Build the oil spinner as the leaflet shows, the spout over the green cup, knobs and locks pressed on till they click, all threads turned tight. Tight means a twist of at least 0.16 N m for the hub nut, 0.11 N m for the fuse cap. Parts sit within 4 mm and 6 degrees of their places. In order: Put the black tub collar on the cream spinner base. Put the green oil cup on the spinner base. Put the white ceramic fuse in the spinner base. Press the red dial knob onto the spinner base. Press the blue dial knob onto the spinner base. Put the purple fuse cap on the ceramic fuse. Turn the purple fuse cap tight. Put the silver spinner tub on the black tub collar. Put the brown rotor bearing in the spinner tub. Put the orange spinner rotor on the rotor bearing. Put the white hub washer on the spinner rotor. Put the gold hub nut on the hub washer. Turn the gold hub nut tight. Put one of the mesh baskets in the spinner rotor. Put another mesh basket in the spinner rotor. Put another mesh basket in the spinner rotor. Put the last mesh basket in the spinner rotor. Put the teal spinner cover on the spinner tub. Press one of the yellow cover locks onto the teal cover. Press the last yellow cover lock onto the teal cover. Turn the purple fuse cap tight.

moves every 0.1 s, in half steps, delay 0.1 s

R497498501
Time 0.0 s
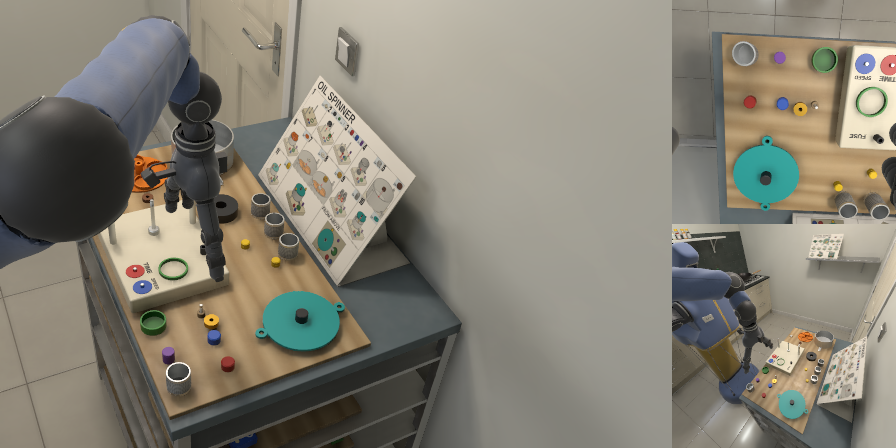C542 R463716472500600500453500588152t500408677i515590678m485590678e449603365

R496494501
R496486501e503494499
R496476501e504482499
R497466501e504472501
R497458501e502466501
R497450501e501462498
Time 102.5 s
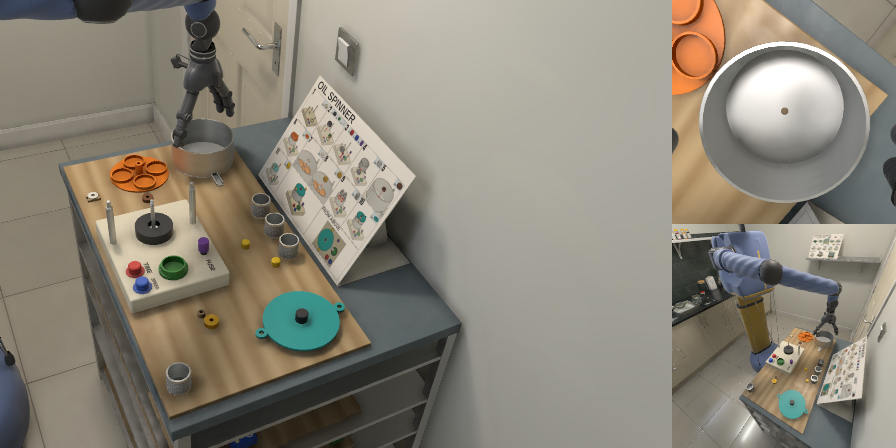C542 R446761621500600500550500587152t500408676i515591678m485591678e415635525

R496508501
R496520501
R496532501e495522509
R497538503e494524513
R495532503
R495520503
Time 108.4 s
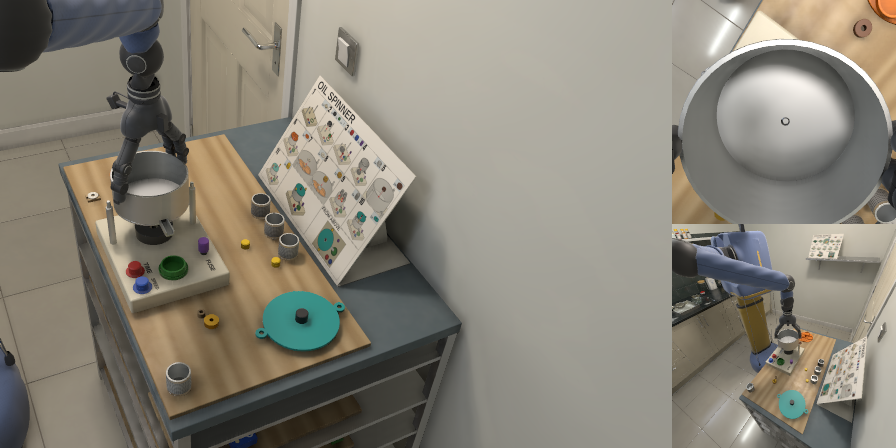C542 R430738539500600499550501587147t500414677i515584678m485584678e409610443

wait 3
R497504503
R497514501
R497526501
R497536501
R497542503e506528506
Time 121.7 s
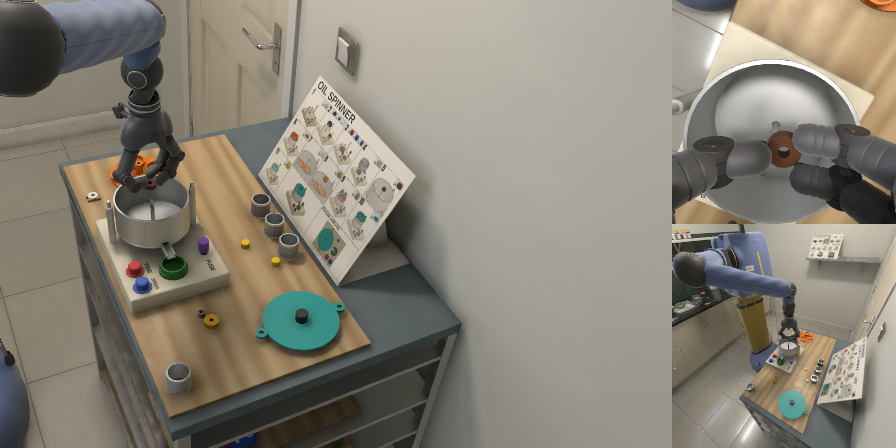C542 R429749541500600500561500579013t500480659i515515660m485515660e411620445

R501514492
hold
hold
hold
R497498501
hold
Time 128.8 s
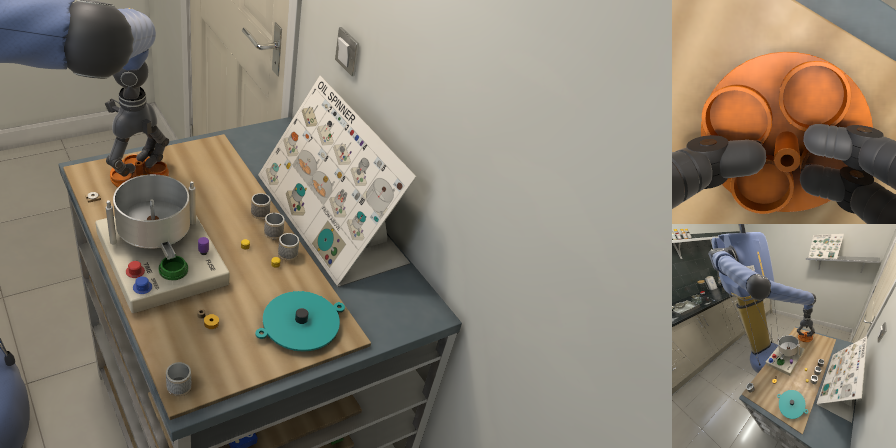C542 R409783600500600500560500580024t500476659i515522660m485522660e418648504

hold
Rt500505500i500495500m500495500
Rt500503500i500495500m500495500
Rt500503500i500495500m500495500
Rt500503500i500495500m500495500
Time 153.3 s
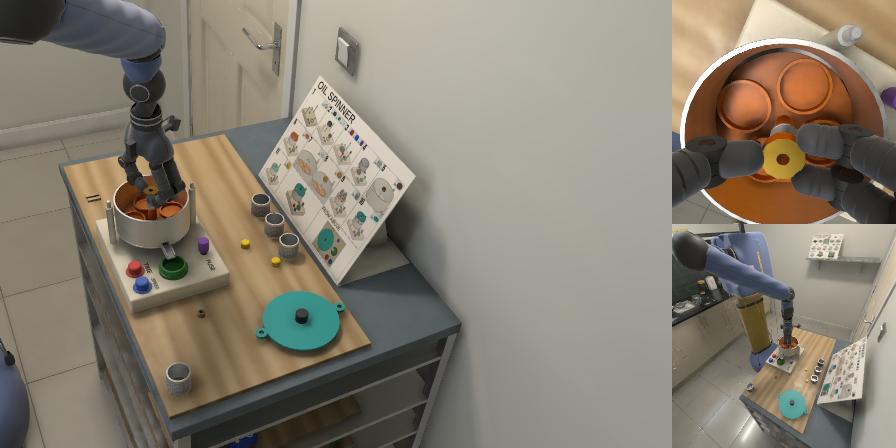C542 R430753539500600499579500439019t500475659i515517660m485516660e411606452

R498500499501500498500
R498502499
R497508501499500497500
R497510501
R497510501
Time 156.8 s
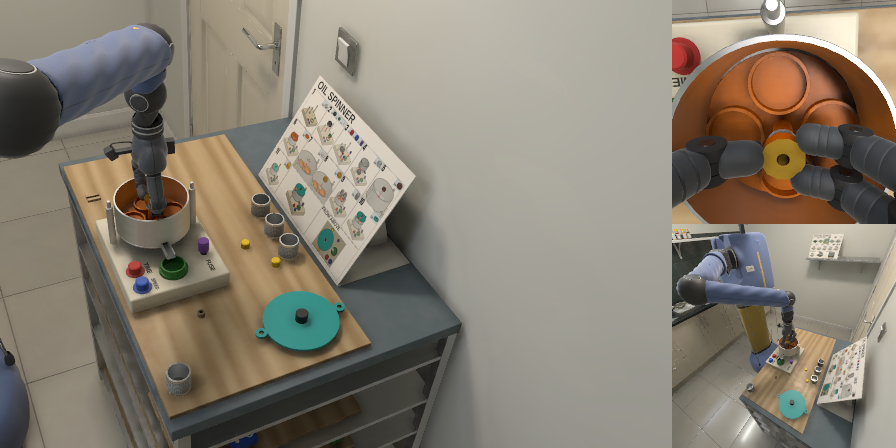C542 R430757539500600501472499596018t500476658i515517660m485516660e409638439

R497500501500596500500
R497500501500596500500e497522497
R497500501500596500500
R497500501498596499500
R497500501498596499500
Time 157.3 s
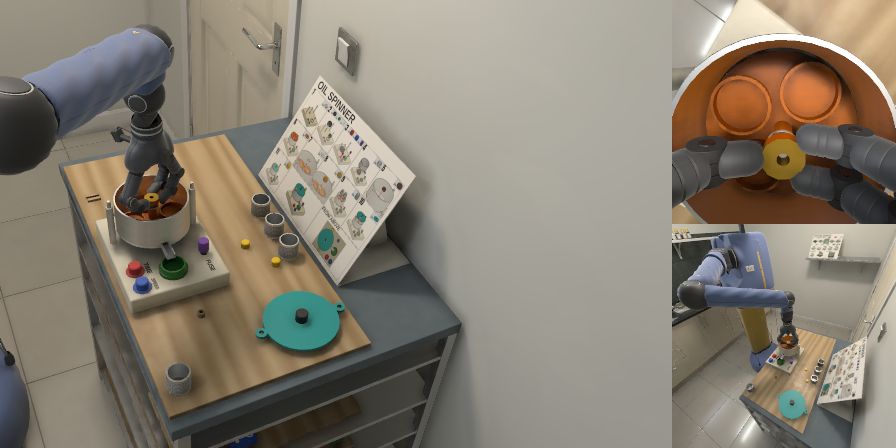C542 R431757539501600502558498582018t500476658i515517660m485516660e408643437

R497500501500596500500e497516497
R497498501500596500500
R497498501498594499500
R497500501498572499500
R497500501500534500500
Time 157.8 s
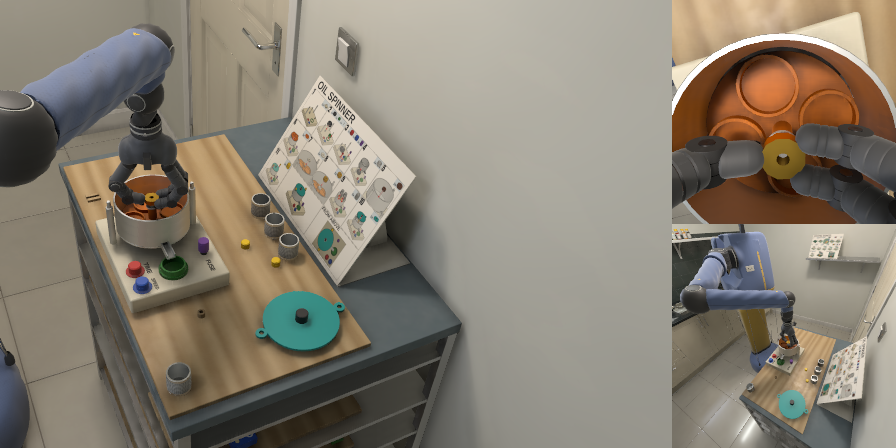C542 R430757539502600500600498509018t500476658i515517660m485516660e408648436

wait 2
R497496501500500500500
hold
R497498501
hold
Rt500505498m500496499
R497498501500494500500t500502499i500498499m500499499e501494503
R497500501500486500500t500499500i500501500m500501500e503484503
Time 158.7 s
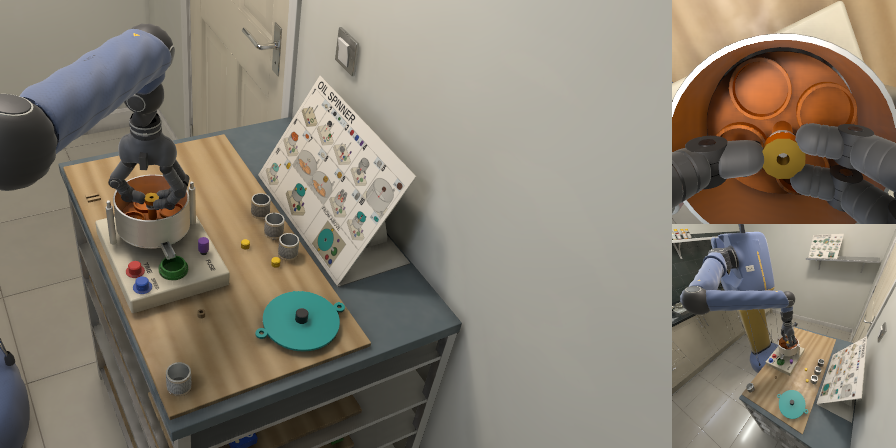C542 R430757539501600501600499500018t500476659i515517660m485516660e407649436

R497500501500476500500t500498500i500502500m500502500
R497498503500464500500t500497500i500503500m500503500
R497496503500442500500t500496500i500504500m500504500
R497496503500418500500i500506500m500507500e502482501
R497496503500406500500t500501500i500504500
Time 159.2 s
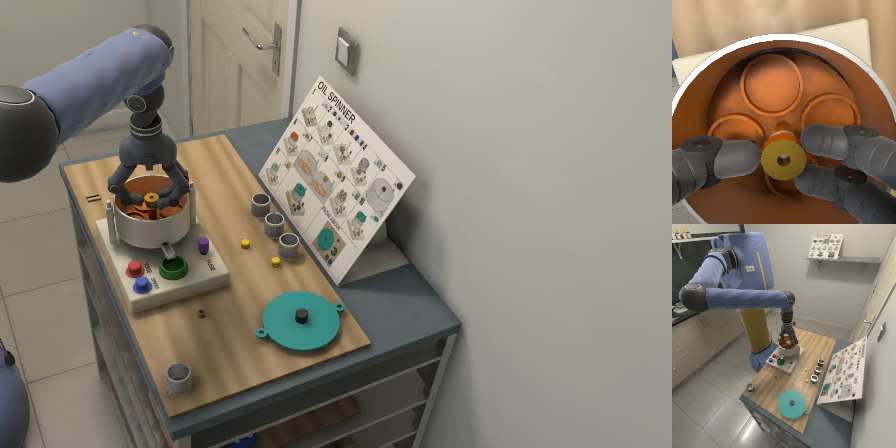C542 R430758539501600501595499530026t500472659i515521661m485519660e408646437

R497496503499402502500t500503500i500502499
R497496501499402502500e505480510
R497496501500402500500
R497496501501402498500
R497498501500402500500e504482508
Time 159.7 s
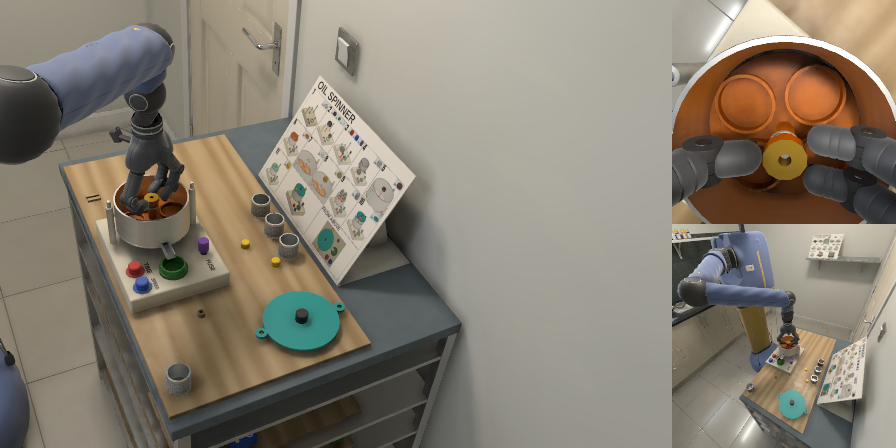C542 R430757539500600500536500593029t500473659i515525660m485525660e409640438

R499496502500404500500
R499496504500402500500
R497498503500402500500e504480508
R497496501500402500500
R497496501500402500500
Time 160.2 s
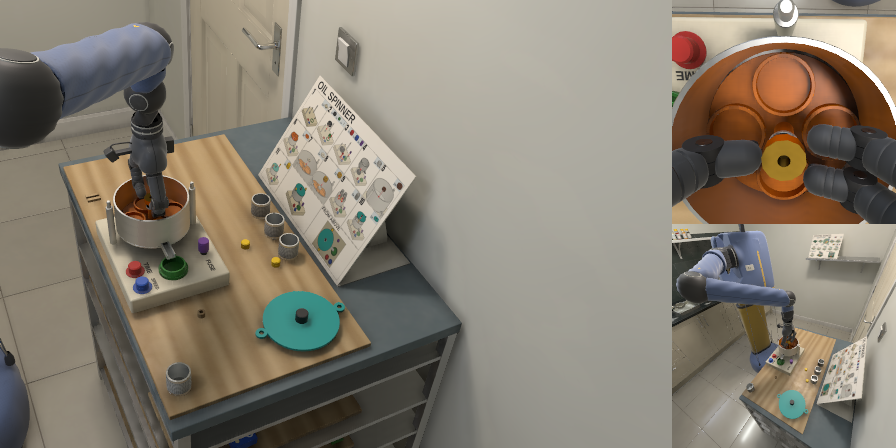C542 R430757539500600500449500586029t500474659i515525660m485525660e410634440

R499496502500402500500e503478503
R497496501500404500500
R497498503502404501500e501478503
R497496503502402501500
R497498501500404500500
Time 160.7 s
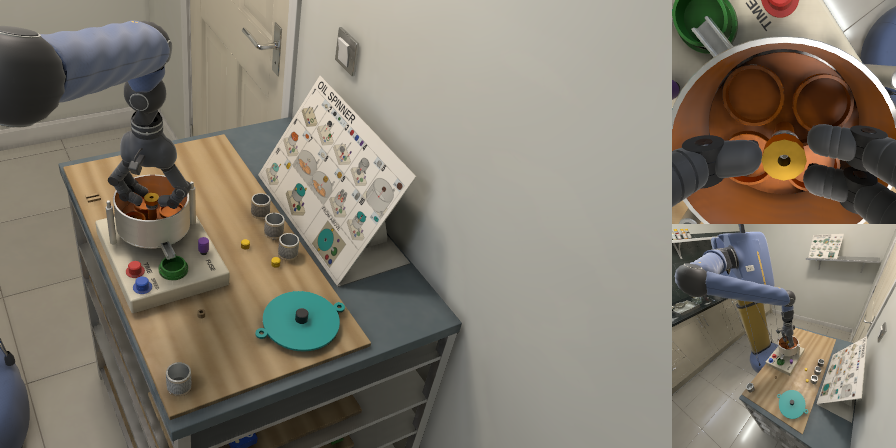C542 R430757539500600500401500512029t500474659i515525660m485525660e411628442

R497498501501402498500e501476509
R499496504501402498500
R497496503500404500500
R497496503500404500500e503476511
R497498501500404500500
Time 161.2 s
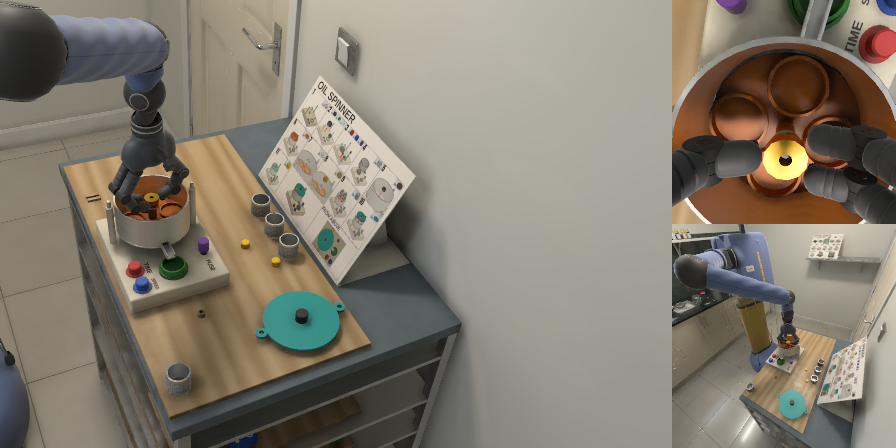C542 R430757539500600500429500429029t500474659i515525660m485525660e411621446

R497496501500402500500
R497498501502402501500e500474513
R497496503502402501500
R497496501500404500500
R497498501500402500500
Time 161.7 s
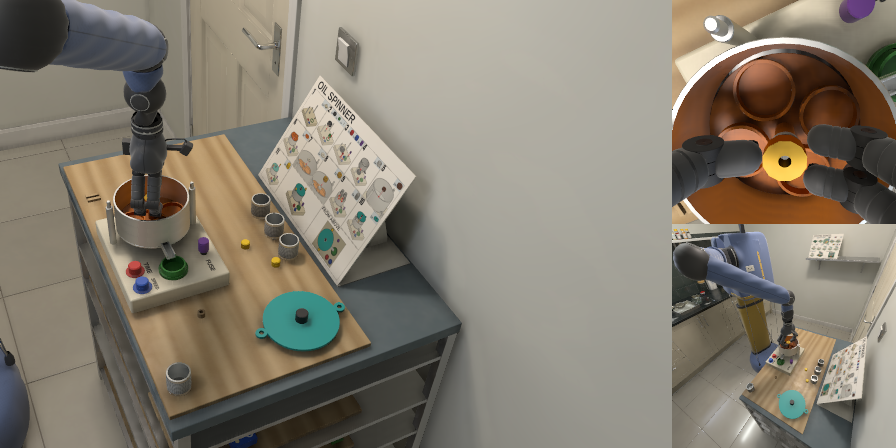C542 R430757539500600500512500401029t500474659i515525660m485525660e412613450

R497498501500400500500e501470517
R497496501500400500500
R497496501500398500500
R497496501500404500500
R497498503500436500500
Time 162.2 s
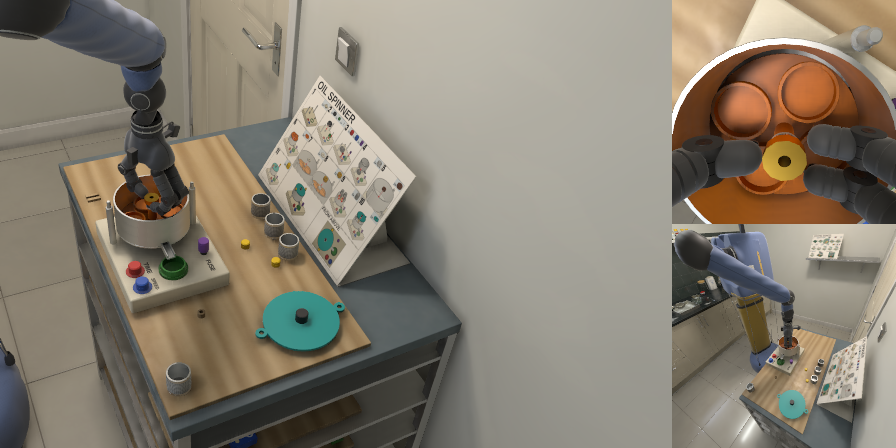C542 R430757539500600500587500451029t500474659i515525660m485525660e412605455

R497496501500476500500
R497498501
hold
hold
hold
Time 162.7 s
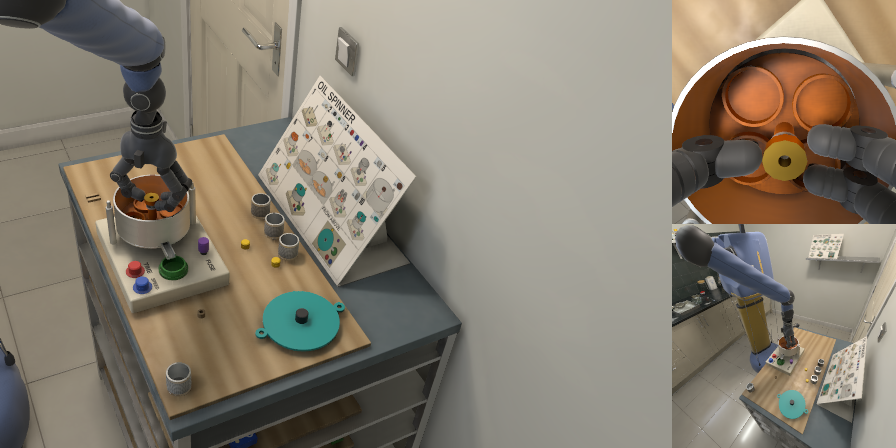C542 R430757539500600500597500477029t500474659i515525660m485525660e412603457

R497496501500502500500t500506500i500495500m500494500
R497496501500504500500
R497498501500506500500t500500499i500495500m500494500
R499498502500510500500t500498499i500495500m500498499
R499498502500518500500t500500499i500501500e501504498
R497498501500530500500t500507497i500497498m500495497
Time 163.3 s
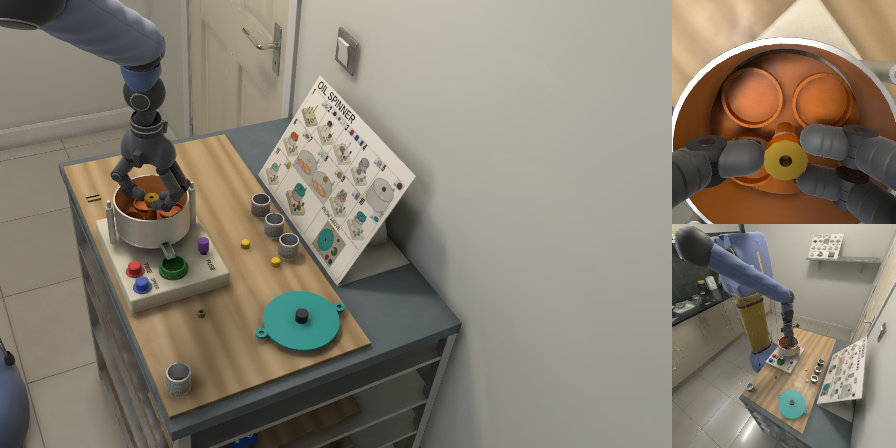C542 R430757539500600500596500473022t500475659i515519660m485520661e412603456

R497498501500556500500t500512495i500493496m500491496
R497498501498582499500t500515493i500489495m500488495
R497496501498596499500m500489495
R497496501500598500500t500514493i500489495m500488495e499530478
R497496501500598500500t500514493
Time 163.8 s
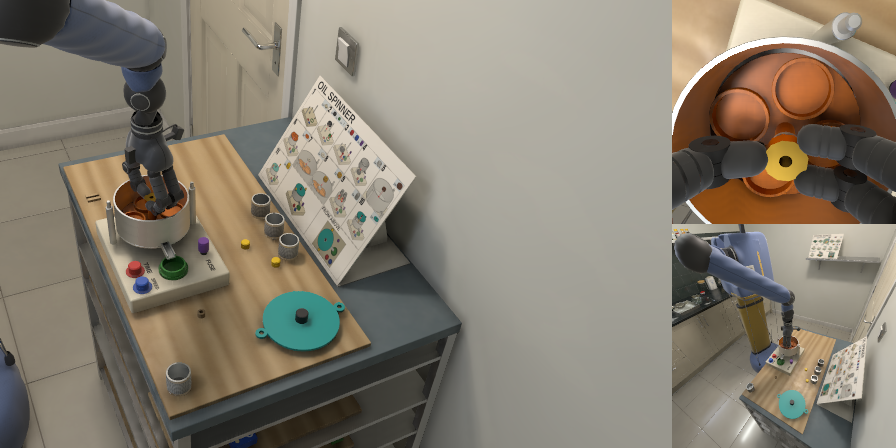C542 R430757539500600500565500424018t500478658i515518659m485518659e412608453

R497496501498596499500
R497498501498598499500
R497498503498600499500e499530483
R497496501500600500500
R495498503500598500500
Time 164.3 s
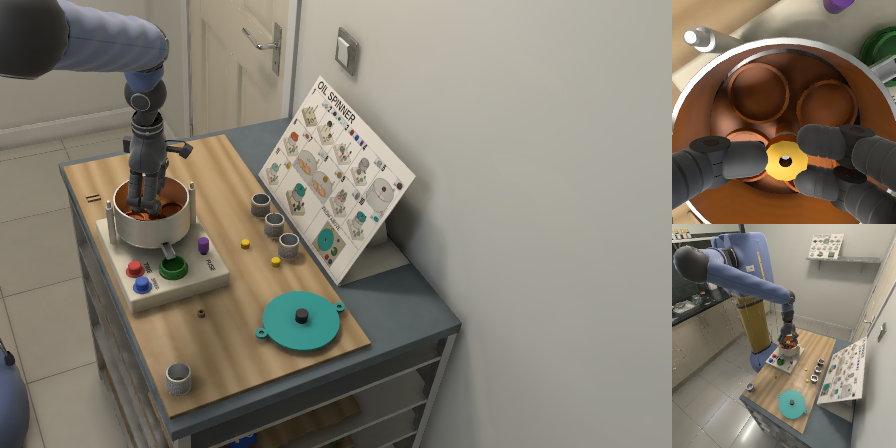C542 R430757539500600500480500402018t500478658i515518659m485518660e412616448

R495498503498596499500e499530485
R497496503498598499500
R495498503498598499500
R495498503498600499500e498526487
R495498503498598499500
